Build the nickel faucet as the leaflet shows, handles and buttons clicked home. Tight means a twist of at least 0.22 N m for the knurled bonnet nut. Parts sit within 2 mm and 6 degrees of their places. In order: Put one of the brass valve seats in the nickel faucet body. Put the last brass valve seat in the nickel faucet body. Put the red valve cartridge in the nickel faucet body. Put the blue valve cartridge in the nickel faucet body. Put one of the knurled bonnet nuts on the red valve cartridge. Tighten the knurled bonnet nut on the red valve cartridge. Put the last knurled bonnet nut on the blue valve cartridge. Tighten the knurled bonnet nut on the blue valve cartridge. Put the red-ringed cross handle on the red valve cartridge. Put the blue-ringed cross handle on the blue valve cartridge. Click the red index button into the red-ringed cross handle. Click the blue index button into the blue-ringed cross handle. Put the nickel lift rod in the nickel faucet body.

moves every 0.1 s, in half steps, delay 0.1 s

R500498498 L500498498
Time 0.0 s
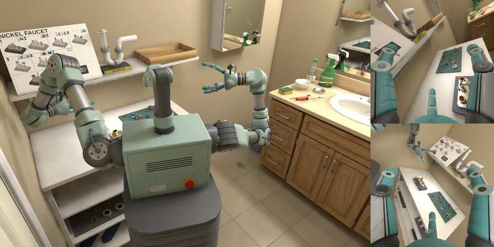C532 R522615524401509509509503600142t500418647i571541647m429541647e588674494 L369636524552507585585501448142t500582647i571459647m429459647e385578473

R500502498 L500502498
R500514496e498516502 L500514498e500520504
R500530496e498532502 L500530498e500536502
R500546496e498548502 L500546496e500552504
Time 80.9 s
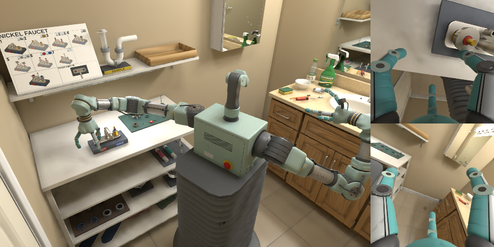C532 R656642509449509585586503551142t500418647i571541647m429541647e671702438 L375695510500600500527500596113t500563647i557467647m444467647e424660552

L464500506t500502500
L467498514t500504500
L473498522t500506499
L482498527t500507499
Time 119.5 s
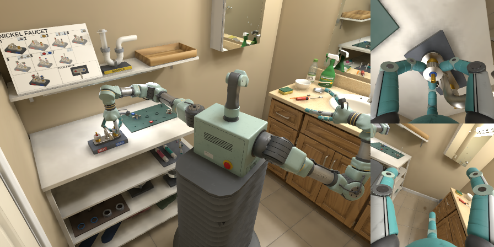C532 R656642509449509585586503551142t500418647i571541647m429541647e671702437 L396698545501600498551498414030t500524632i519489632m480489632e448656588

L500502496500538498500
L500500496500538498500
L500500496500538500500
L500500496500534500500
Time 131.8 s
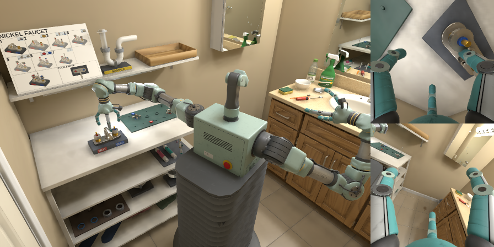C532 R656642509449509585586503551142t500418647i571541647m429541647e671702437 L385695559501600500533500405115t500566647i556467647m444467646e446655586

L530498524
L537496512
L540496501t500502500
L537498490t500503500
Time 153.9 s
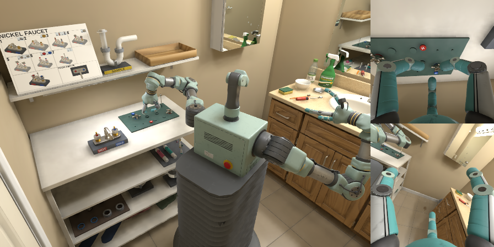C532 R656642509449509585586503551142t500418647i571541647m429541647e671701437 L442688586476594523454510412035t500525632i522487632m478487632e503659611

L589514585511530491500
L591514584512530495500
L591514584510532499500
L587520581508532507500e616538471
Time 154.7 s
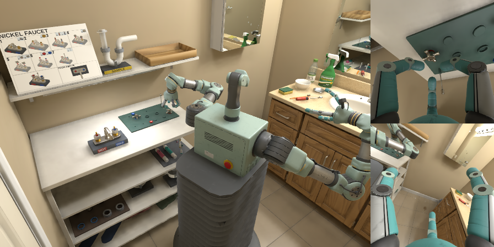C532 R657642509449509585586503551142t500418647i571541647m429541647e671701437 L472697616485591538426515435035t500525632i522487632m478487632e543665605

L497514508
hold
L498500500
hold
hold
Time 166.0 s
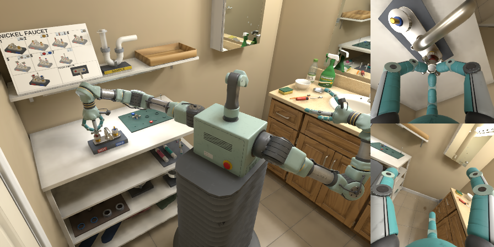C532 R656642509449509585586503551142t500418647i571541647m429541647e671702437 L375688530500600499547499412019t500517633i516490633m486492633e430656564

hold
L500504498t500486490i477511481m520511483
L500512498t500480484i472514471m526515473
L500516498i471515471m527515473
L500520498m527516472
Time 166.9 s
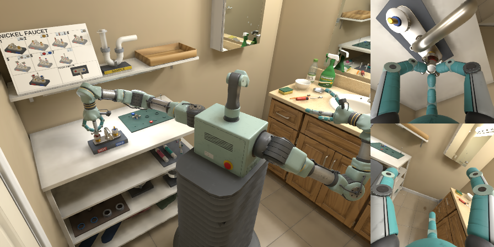C532 R657642509449509585586504551142t500418647i571541647m429541647e671702437 L375688530498600499547500412019t500517631i516490632m487491632e430657565

L500528500
L500526500
L500518500
L500510500
L500504500
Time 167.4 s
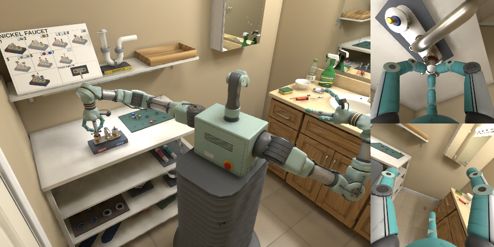C532 R657642509449508585586504551142t500418647i571541647m429541647e671702437 L375689530498600499547500412019t500516631i516489632m487490631e430657565

L500498500
L500494500
L502492500
hold
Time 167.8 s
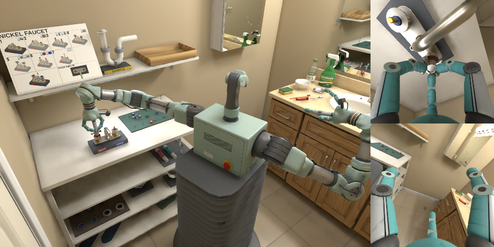C532 R656642509449509585586503551142t500418647i571541647m429541647e671702437 L375689530500600499547499412019t500517632i516490632m487491632e430657564

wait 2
L502494498t500489492i483510488m515509488
Lt500500499i499500500m501500500
Lt500502500i501499500m499499500
Lt500503500i503498500m498498500
Lt500504500i504498500m497498499
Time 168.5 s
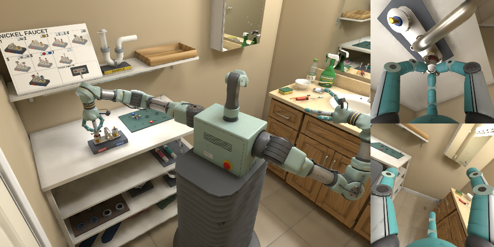C532 R656642509449509585586503551142t500418647i571541647m429541647e671701437 L375688530500600499547499412019t500517632i516490633m486491633e430657564

Lt500507500i507497500m492496500
Li504498500m493497500
hold
hold
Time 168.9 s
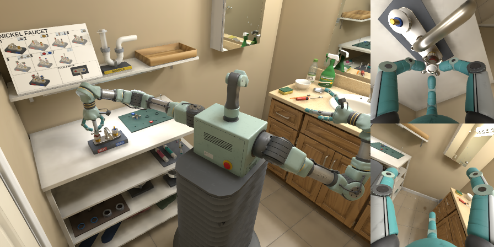C532 R656642509449509585586503551142t500418647i571541647m429541647e671702437 L375688530500600499547499412031t500523632i521487633m481488633e430657564

Lt500500501m499500500
L500488500500500502500
L502472502500500504500
L511456511503500512500
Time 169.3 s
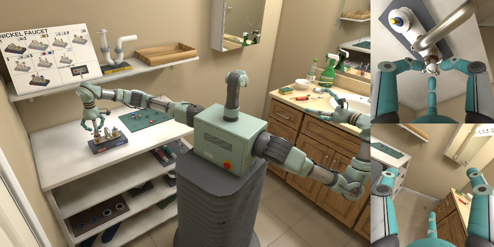C532 R656642509449509585586503551142t500418647i571541647m429541647e671702437 L375687530499600499547500412035t500525633i522487633m478487633e430656564

L521448523505498524500
L537452544508498536500
L552464567510498539500
L564486586514498535500
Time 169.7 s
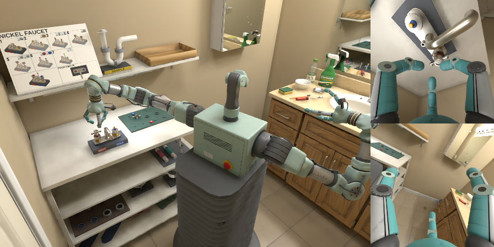C532 R656642509449509585586503551142t500418647i571541647m429541647e671702437 L378679535486599501547508412035t500525633i522487633m478487633e434655571

Re500498500 L570506594514498527500e590524599
L570520596515498517500
L568528596515500511500
L568532598514500507500
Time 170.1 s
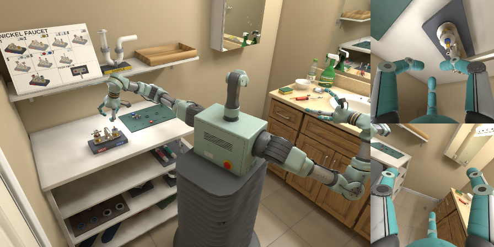C532 R656642509449509585586503551142t500418647i571541647m429541647e671701437 L391680554466593511545526415035t500525633i522487633m478487633e450659589

L568532598514500505500
L570532598514500501500
L568530598516500495500
L568530598514502493500e601516540
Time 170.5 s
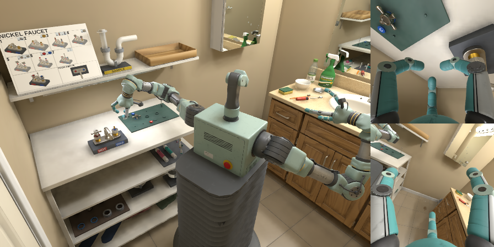C532 R656642509449509585586503551142t500418647i571541647m429541647e671701437 L404686573463591519544535417035t500525633i522487633m478487633e469664602

L568530598513500491500e600520534
L564530598512500493500
L558534597510500493500
L541536580
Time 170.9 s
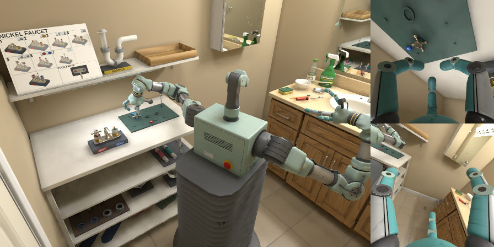C532 R656642509449509585586503551142t500418647i571541647m429541647e671702437 L416692592467591526546540420035t500525633i522487633m478487633e487668608

L517540551504500498500
L500534524
L493520508
L496508502500500500500
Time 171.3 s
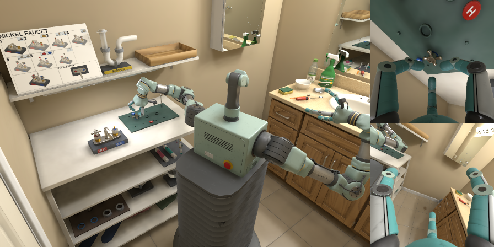C532 R656642509449509585586503551142t500418647i571541647m429541647e671702437 L420699602468591528546541421035t500525633i522487633m478487633e497673610

L498500500
hold
hold
hold
hold
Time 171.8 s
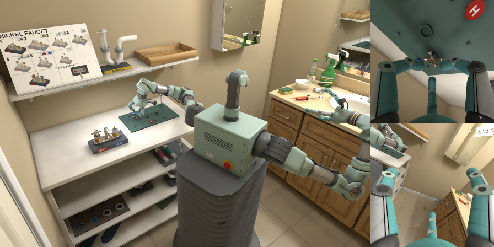C532 R656642509449509585586503551142t500418647i571541647m429541647e671702437 L420700602468591528546541421035t500525633i522487633m478487633e497674610

L496506498498500496500t500507500i507497501m493496501
L490516501493498490500t500511505i510495505m490495506
L484528501487498483500t500510505
L478536503483498477500
L478538503478496473500m498499501
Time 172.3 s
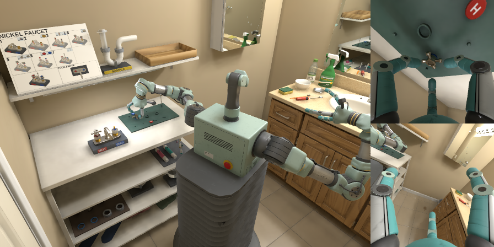C532 R656642509449509585586503551142t500418647i571541647m429541647e671702437 L418703602473593524549535420054t500535637i530483637m470483638e495674609

L480534503478496471500t500501501
L484526501476496473500
L490518501478498475500
L494510500483498481500
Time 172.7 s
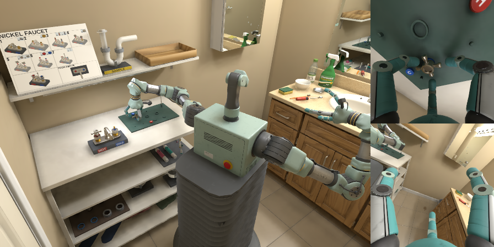C532 R656642509449509585586503551142t500418647i571541647m429541647e671702437 L415710603490599510555514418058t500537639i532482638m468482639e487672608

L496504500487500487500
L498500498494500492500
hold
hold
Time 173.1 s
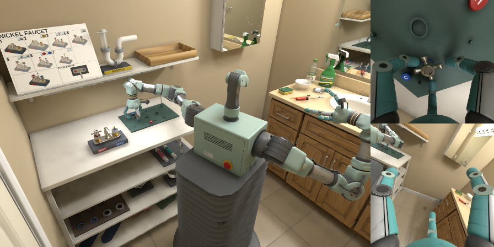C532 R656642509449509585586503551142t500418647i571541647m429541647e671702437 L415711603499600501556501417058t500537639i532482638m468482639e482669607

L500498498500500500500
hold
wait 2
L500496498t500496496i496502495m504502494
Lt500494494
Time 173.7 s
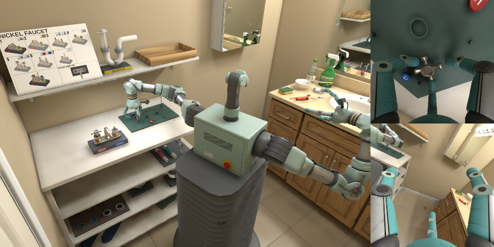C532 R656642509449509585586503551142t500418647i571541647m429541647e671702437 L415712603500600500556500417058t500537639i532482638m468482639e482669607

Lt500496495i496502496m504502496
Li496502498m504502498
Lt500500499i496502499m504502499
Lt500499500i495503500m505503500
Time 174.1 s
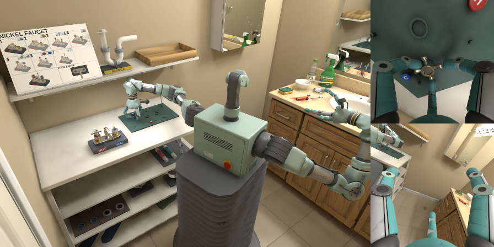C532 R656642509449509585586503551142t500418647i571541647m429541647e671702437 L415711603500600500556500417046t500532633i526485633m474485633e482669607

Lt500497500i496503500
Lt500496500i501500500m499500500
Lt500499500i497502498m503501498
Lt500496498i491505495m509505495
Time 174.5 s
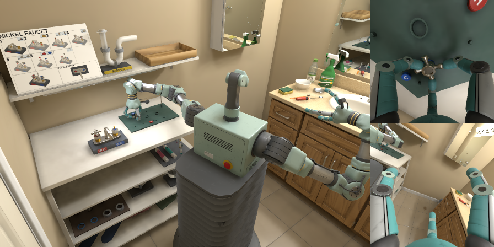C532 R656642509449509585586503551142t500418647i571541647m429541647e671702437 L415711603500600500556500417042t500531633i524486633m476486633e482669607

Lt500492496i485508491m514508492
Lt500491496i485508492m514508493
L500494498502498500500t500491496i486507493m513506494
L500490498504494504500i487507493
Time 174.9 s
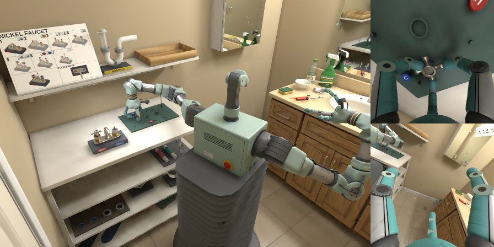C532 R656642509449509585586503551142t500418647i571541647m429541647e671702437 L415711603500600500556500417038t500530633i523487632m477488631e482669607

L500490496510486507500
L502496496517478511500m513506493e522514505
L504502496523472515500
L502504494525470514500
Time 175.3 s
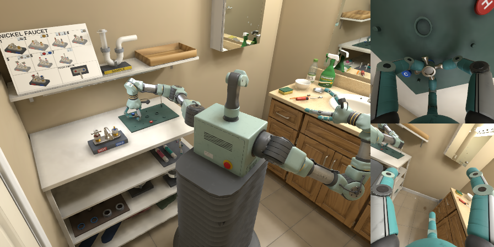C532 R656642509449509585586503551142t500418647i571541647m429541647e671701437 L415711603495600508564509424038t500530633i523487632m477488632e484669607

L501500488525468514500
L499490478525464512500
L494478464523462511500
L491464450519460509500
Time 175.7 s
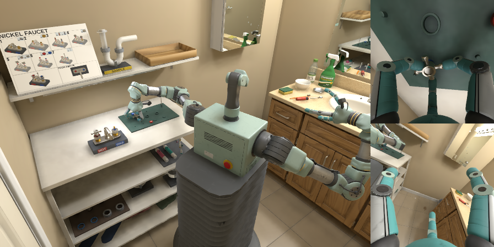C532 R656642509449509585586503551142t500418647i571541647m429541647e671701437 L415711602484597519575525439038t500530633i523487632m477488632e488672608

L486450435514458505500
L483440423510456503500
L483432415506456502500
L480430411504456502500
